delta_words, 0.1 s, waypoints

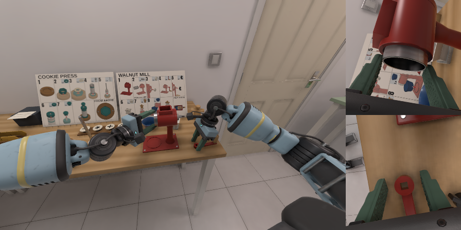R 110 413 377, -29 95 -8, -24 0 97, 48. L -86 285 399, 59 8 81, 3 99 -12, 58. Base. Camera 434, 0 55 83, 100 0 0

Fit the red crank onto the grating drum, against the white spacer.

R right 1 down 6 cw 1 L right 4 tipaway 0 close 10 B500500499
